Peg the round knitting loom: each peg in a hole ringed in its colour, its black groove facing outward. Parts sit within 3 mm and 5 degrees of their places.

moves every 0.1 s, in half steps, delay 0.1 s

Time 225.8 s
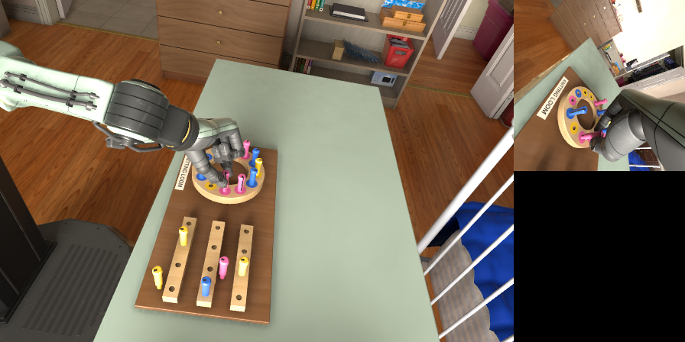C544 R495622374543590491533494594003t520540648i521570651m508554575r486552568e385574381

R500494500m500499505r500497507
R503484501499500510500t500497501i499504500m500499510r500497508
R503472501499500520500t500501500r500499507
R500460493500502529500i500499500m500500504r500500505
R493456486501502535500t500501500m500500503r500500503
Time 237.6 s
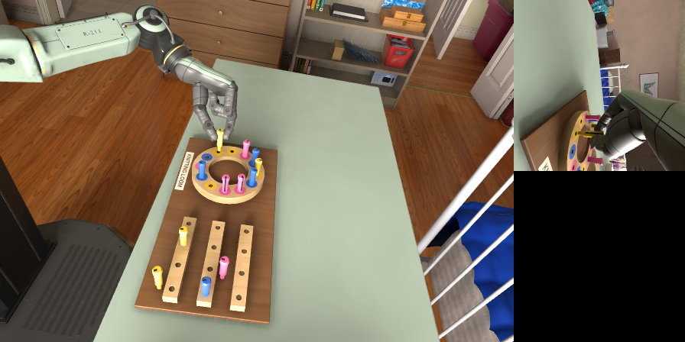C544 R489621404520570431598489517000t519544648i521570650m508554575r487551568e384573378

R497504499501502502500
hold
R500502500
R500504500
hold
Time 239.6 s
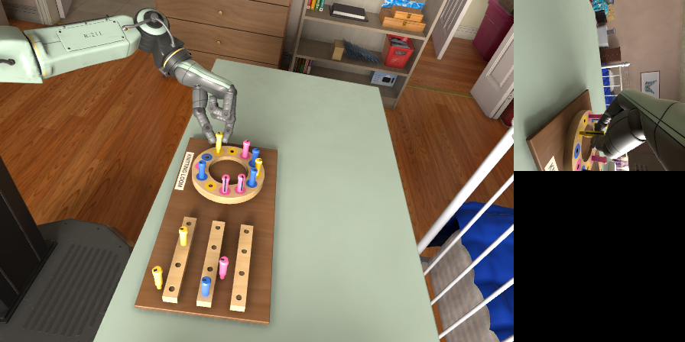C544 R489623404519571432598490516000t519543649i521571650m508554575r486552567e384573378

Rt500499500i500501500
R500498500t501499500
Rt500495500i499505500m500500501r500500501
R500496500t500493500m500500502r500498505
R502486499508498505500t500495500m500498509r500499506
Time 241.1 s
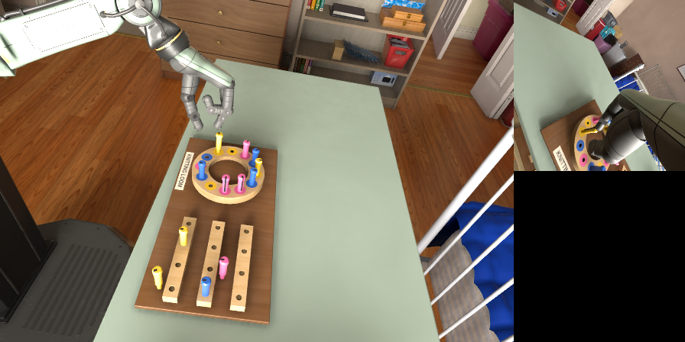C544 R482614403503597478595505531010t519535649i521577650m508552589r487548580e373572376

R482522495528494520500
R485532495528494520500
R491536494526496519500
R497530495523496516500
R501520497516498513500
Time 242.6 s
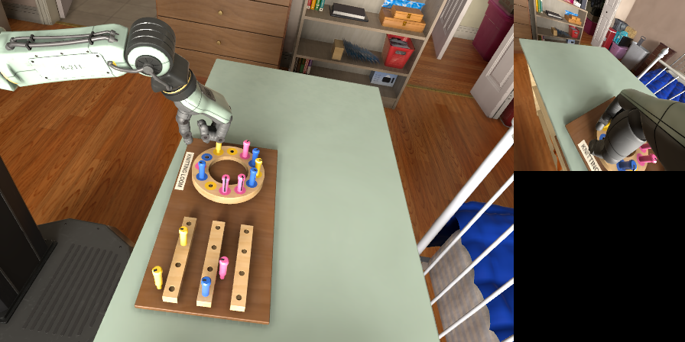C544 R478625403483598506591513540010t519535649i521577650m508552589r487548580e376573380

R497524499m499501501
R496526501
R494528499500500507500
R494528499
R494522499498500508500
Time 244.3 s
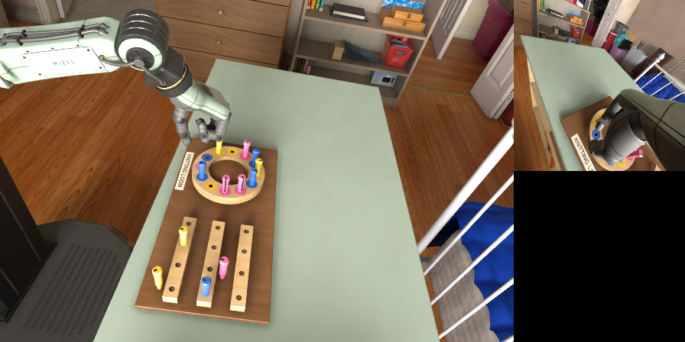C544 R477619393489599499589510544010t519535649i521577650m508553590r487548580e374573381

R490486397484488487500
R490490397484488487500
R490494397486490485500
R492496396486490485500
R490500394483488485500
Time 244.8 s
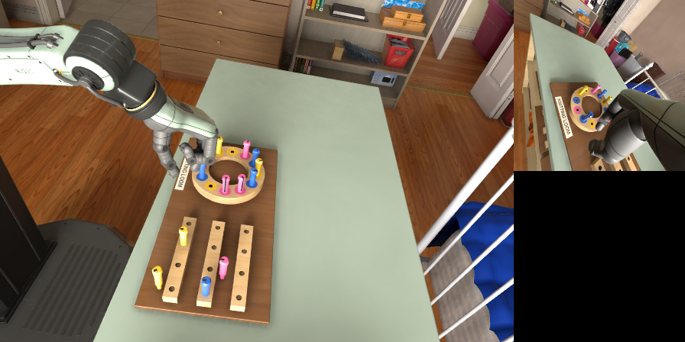C544 R475616364504599486585504552010t519535649i521577650m508552590r487548580e373572387

R490504394483490485500
R492508396486490485500
R492510396487490484500
R490512397487490484500
R491512406486492485500
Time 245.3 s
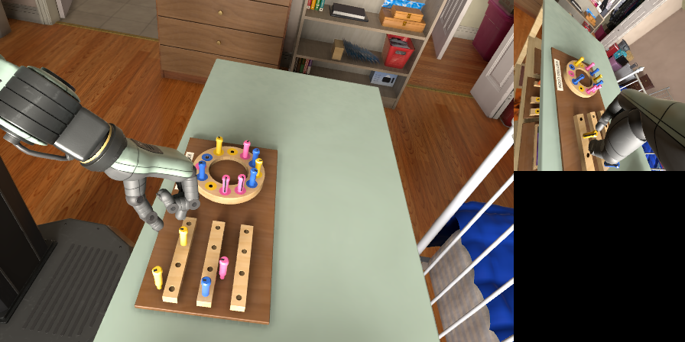C544 R473617338519595476580499560010t519535649i521577650m508552590r487548580e379573388

R493512431487494487500
R494510458491494489500
R497506481
hold
hold
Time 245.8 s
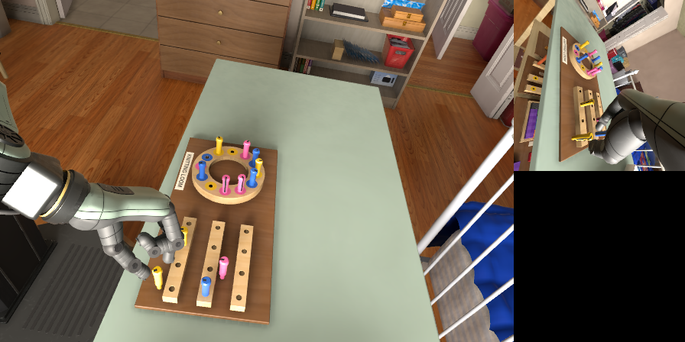C544 R472619321531590470576496565010t519535649i521577650m508552590r487548580e384573384

hold
R500508500
R501516502
R501524502
R500530500
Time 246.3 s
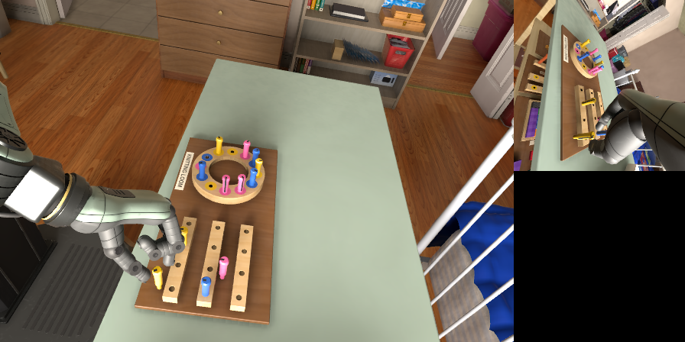C544 R472622321531590469576496565010t519535649i521577650m508552590r487548580e384573384

R500526500499500498500
R500516500
R500506500
hold
hold
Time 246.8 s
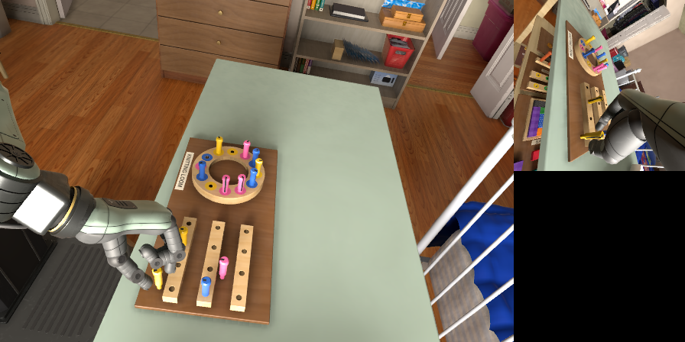C544 R472626321532590469576496565010t519535649i521577650m508552590r487548580e384573385

Rt500503500i501496500
Rt500505500i501494500
hold
Rt500504500i500494500
Rt500504500i500495500
Rt500504500i501494500
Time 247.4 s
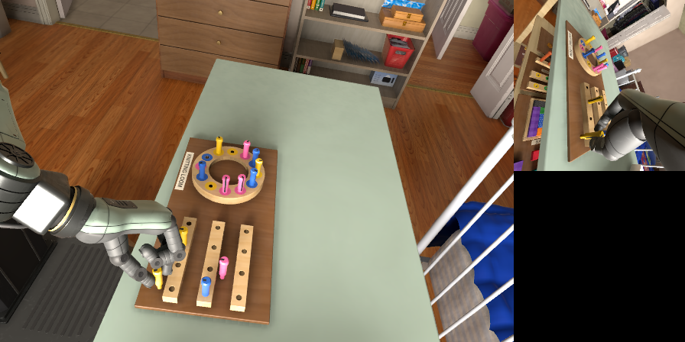C544 R472626321532590469576496565001t520541649i521569651m508552590r487548580e384573385

Rt500502499i500497499
Rt500506498i501493497m500500498r500500498
Rt501510497i502490496m500499496r500500496
Rt501510497
R500496500t502511497m500500496r500500496
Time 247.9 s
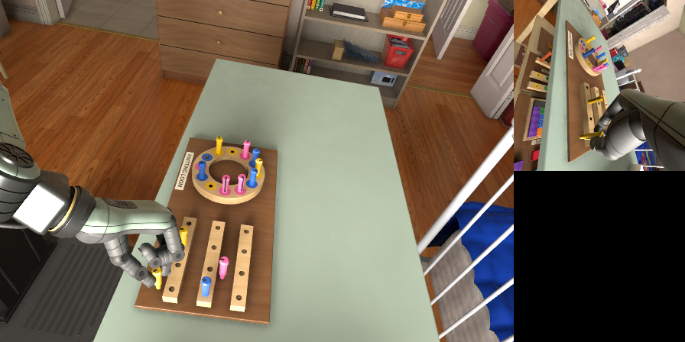C544 R472627321532590469576496565000t519541649i522568650m508552587r487548577e384573385

R500490500i501490497m500500496r500500497
R499478503m500500496r500500497
R500464507500498500500m500500496r500501497
R505454523500492500500
R512450544502484499500m500500496r500501497
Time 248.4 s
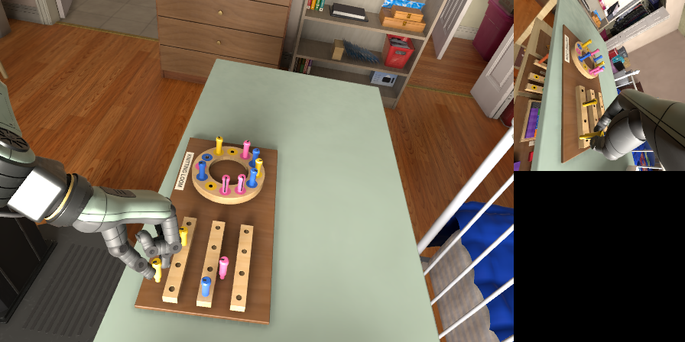C544 R473620322532590469575496566000t519542649i522568650m508552581r487549572e383573385

R518454565502480499500
R521460580502480499500m500501497r500501497
R524472587503480498500
R525490589503478498500
R525506589502478499500m500501499r500501499
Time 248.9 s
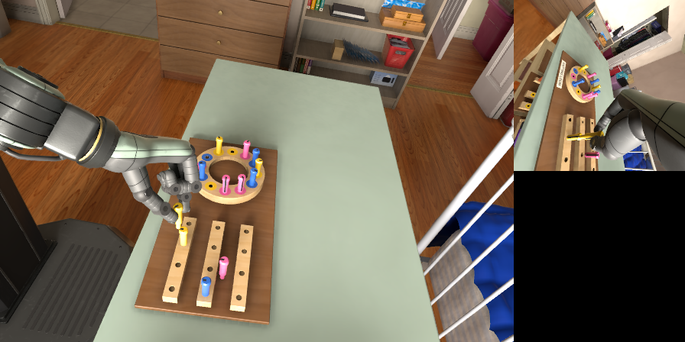C544 R479610345538590478560494580000t519542649i522568650m508553577r487550568e379573387

R525518586503478498500
R524526587503478498500
R525530589503478498500
R522532581503478498500
R518530565503480498500
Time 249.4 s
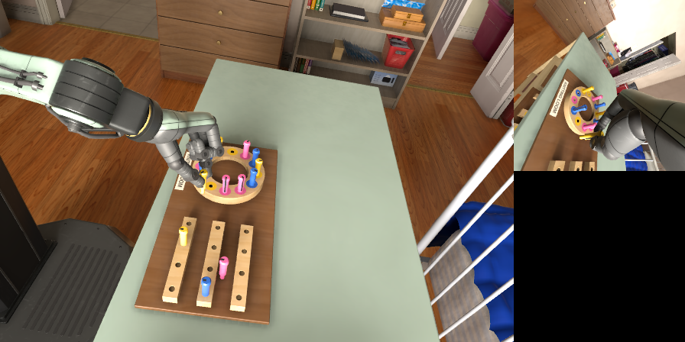C544 R486616370543590487542493590000t519542649i522568650m508554576r487551568e376573386

R513524542503484498500
R506518520
R502510506
R501504502
R500500500500498500500
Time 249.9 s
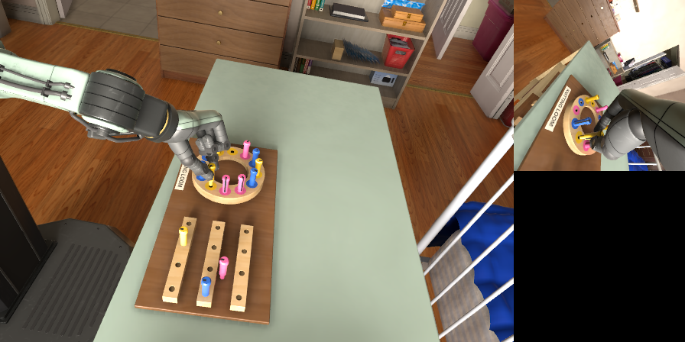C544 R488621376544589491536492593000t519542649i522568650m508554576r487551568e377573385

hold
R502500499
R500502500
R498504501497500499500
R499504503
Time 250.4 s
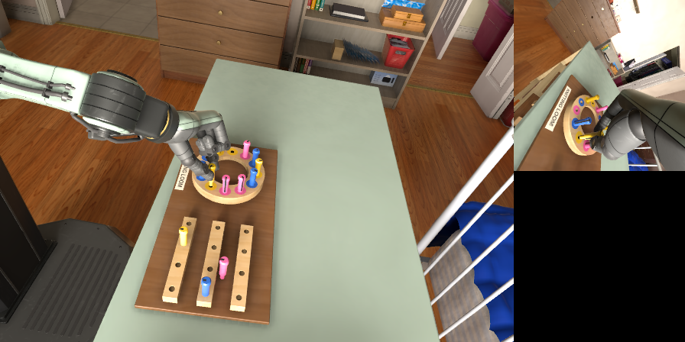C544 R487621376544589491535493593000t519542649i522568650m508554576r487551568e377573385

R501504502
R500504500
hold
R500504500
R500508500
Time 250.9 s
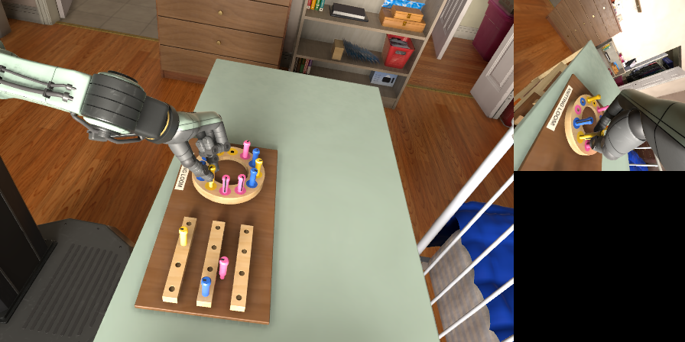C544 R488622376544589490535493593000t519542649i522568650m508554576r487551568e377573385

R500508500
hold
hold
Rt502508498i501493498
R498502501t501503499i501498499
Rt500499500i500501500
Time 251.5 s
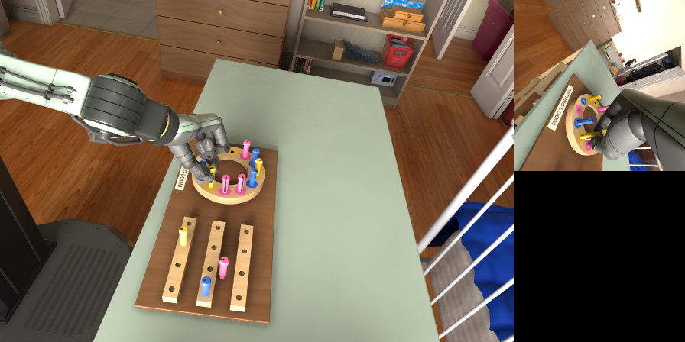C544 R488623376544589490535493593000t519542648i522568651m508554576r487551568e377573385

R500500500
Rt500499500
R500498500t500499500i500501500
R500496500t500497500i499503500
R502494499500502500500t501493500i499509499m500499503r500499503
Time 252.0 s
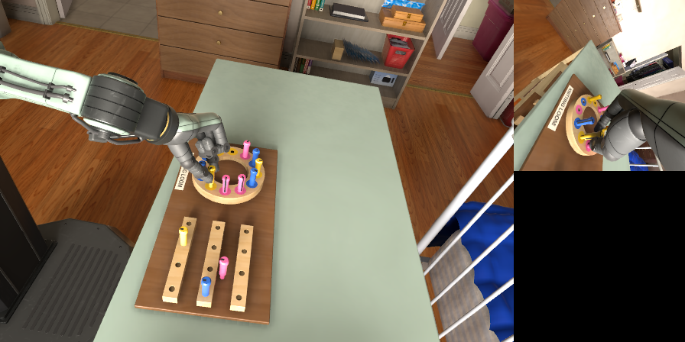C544 R487622376544589490535493593004t519539649i521570651m508554576r487551568e377573385

R502486499501508502500t501495500i499507499m500497505r500498507
R503476501502518506500t500498500m500499509r500497508
R504472502502526511500i500501500m500500505r500498508
R502474503503532512500t500501500m500500504
R503482505504534514500m500500503r500500503
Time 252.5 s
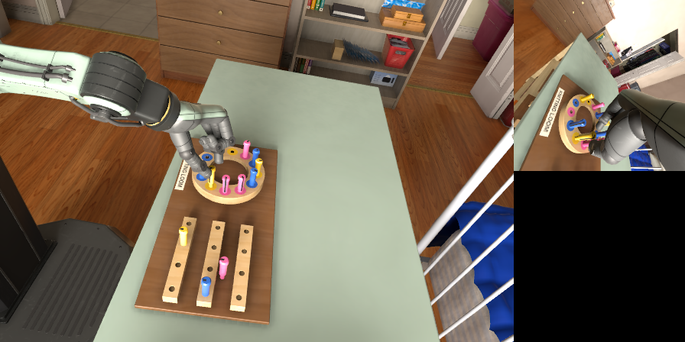C544 R488617376537592485550494587011t519535649i521578650m508552584r487548577e375573385

R504488507506534513500
R504492507505536511500m499500503
R503496508507536510500m499500503r500500501
R503498508507534510500
R502502506507534510500m500501502
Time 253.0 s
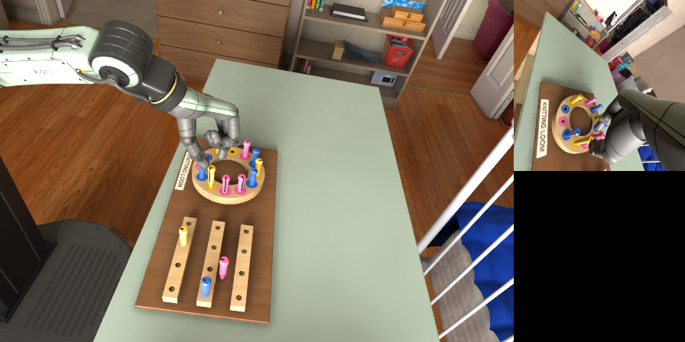C544 R488615378518596481578498562010t519535649i521578650m508552589r487548580e374573383

R504502507507536507500
R504502507507536507500
R503502505509534506500
R503502505509534506500
R502504506509536506500
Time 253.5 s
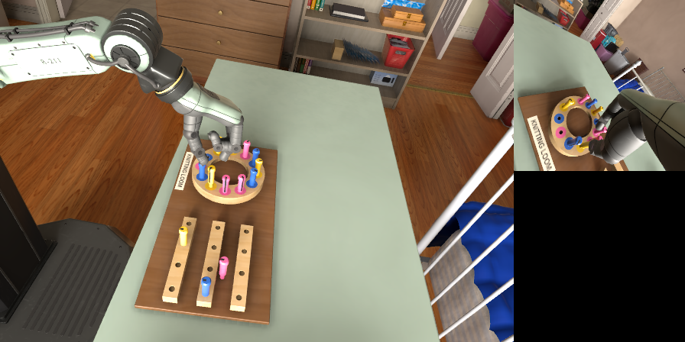C544 R488616380504599485595501532010t519535649i521578650m508552590r487548580e374573381

R502504506509536506500
R501504504508536505500
R502504503508534505500
R502506506509534503500
R502506506508536502500
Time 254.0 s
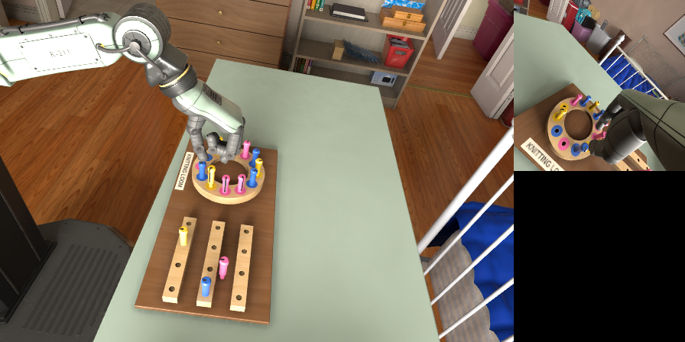C544 R488617381496600493600504498010t519535649i521578650m508552590r487548580e376573380

R501506504508536502500
R501504504508536502500
R501504504508536502500
R501506504508536502500
R499508506507536500500
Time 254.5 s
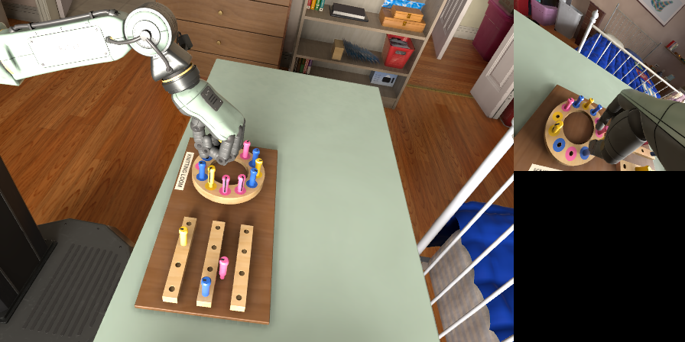C544 R488619383493600504593507464010t519535649i521578650m508552590r487548580e378573379

R499506506507534500500
R499506506507534500500
R501508504506536498500
R499508506504536499500
R499508506506536501500
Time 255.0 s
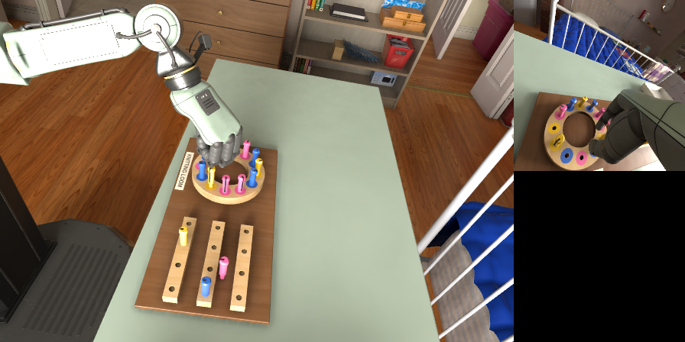C544 R488621385497599512576510435010t519535649i521578650m508552590r487548580e380573379

R499506506507536500500
R499506506506536498500
R500508507503534498500
R500506507504534499500
R498506504504530499500
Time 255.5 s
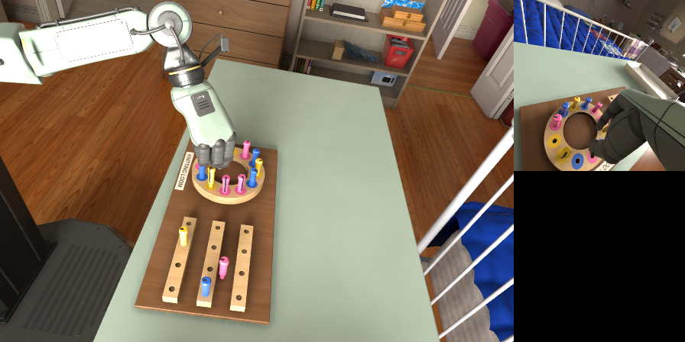C544 R488622387503599516552513416010t519535649i521578650m508552590r487548580e384573380

R498504504503522498500
R498502501502512499500
hold
hold
hold
R500504500
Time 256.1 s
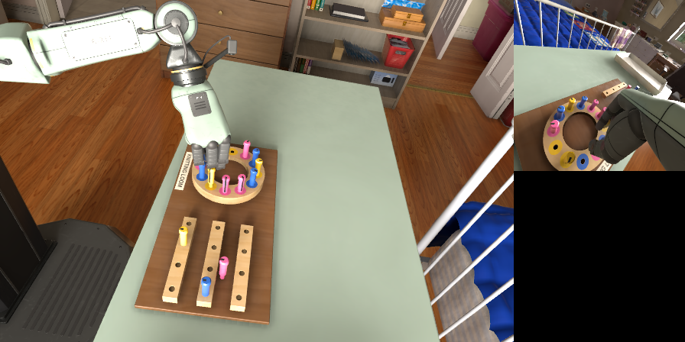C544 R488623387506598518540514409010t519535649i521578650m508552590r487548580e386574380

R500508500
R500510500
R497512499
R497516499501500502500
R498518501
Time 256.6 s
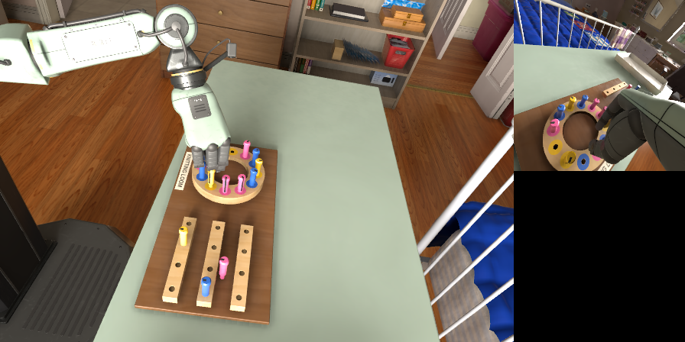C544 R488625387506598517540514409010t519535649i521577650m508552590r487548580e386573380

R498520501
R497524502
R496524501504502502500
R496520501
R496520501
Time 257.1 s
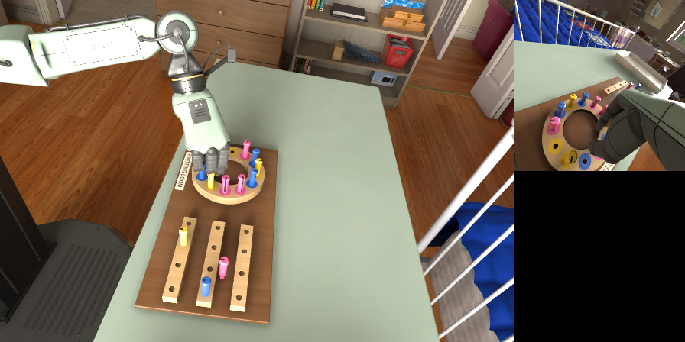C544 R488627387506598517539513409010t519535649i521577650m508552590r487548580e386573380

hold
hold
R498508501506500501500m500501500
R501496502504498502500
R503478501499494506500
R505462497495490510500
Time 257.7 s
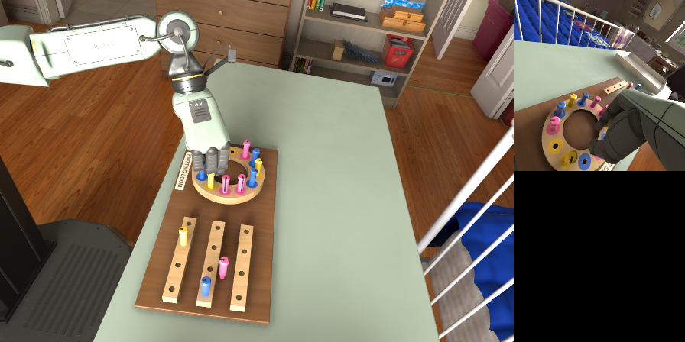C544 R488627387504599516540513409010t519535649i521577650m508553589r487548580e387574380

R506456484491484515500
R511458466486480519500
R513468451483478518500
R517480441482478519500
R516490437480478518500
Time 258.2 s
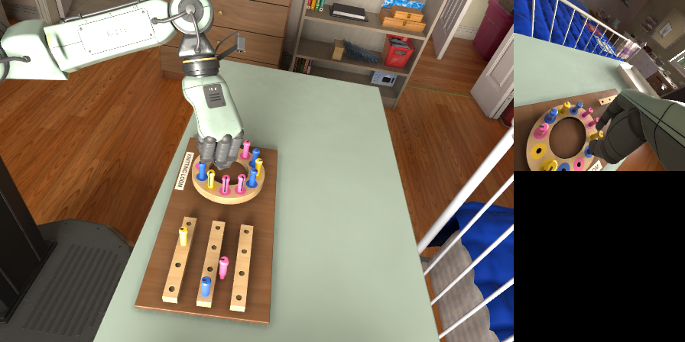C544 R490616378487599503554509416010t519535649i521577650m508553589r487548580e396573382

R516494437479480516500
R513500436479480516500
R514502438479480516500
R513506439478480514500
R513508439477480513500
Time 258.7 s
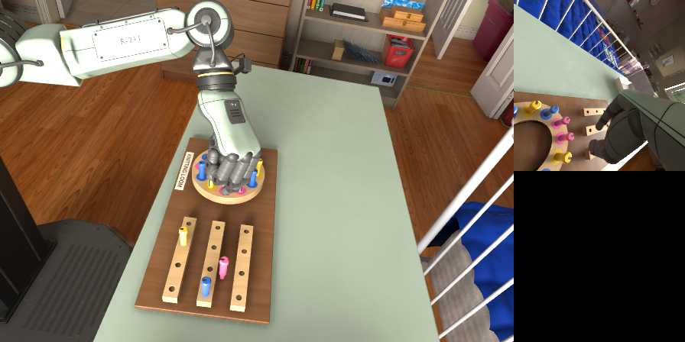C544 R494615359473594481568505427010t519535649i521577650m508553589r487548580e401573382

R512508437476480511500
R513510439476480511500
R513510439476480511500
R513510439475480509500
R511512440474482508500
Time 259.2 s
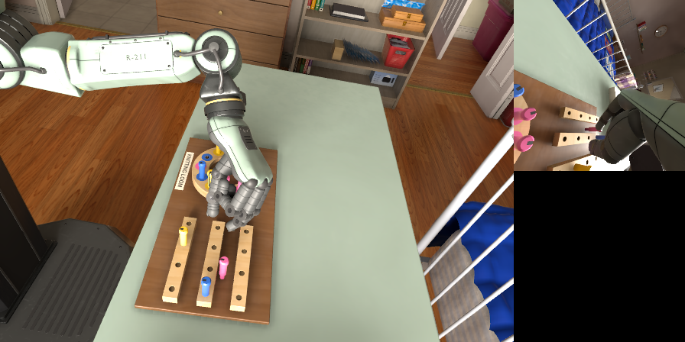C544 R497617340468583455581499441010t519535649i521577650m508553589r487548580e403572380

R507512445476482506500
R505510461480484506500
R504508476483488504500
hold
R499502498497498499500
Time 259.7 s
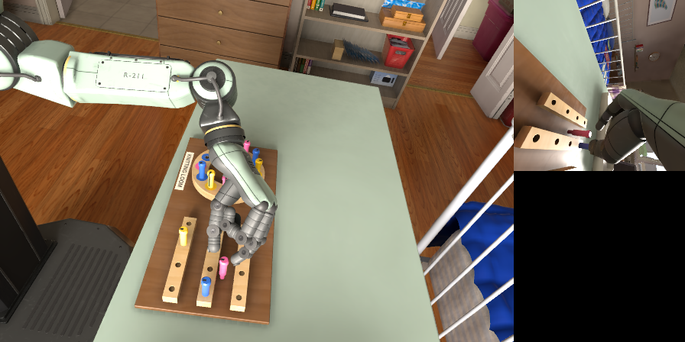C544 R499619328470571436588495453010t519535649i521577650m508553589r487548580e402572380

R500500500
hold
hold
R500508500
R500516500
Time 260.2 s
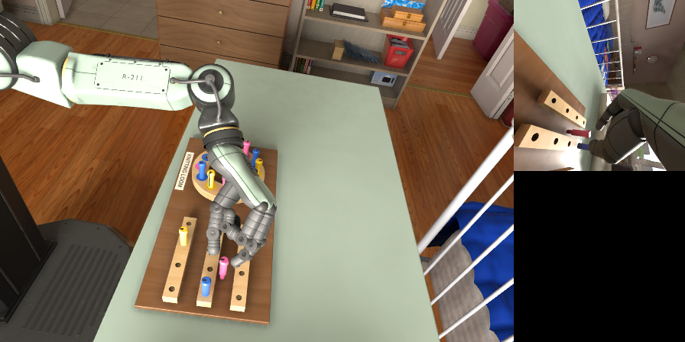C544 R499620328471571436588494453010t519535649i521577650m508553589r487548580e401572380

R500524500
R501530502500498500500
R501526502
R500518500
R500508500
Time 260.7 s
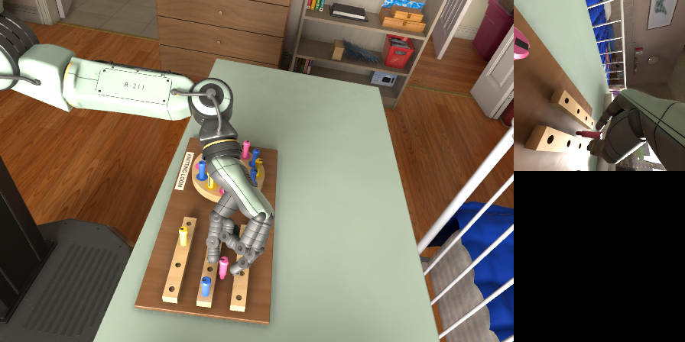C544 R499627328471571435589494454010t519535649i521577650m508553589r487548580e402572380

hold
hold
Rt500503500i500498500
Rt500505500i500497500
Ri500497500
Rt500504500i500497500
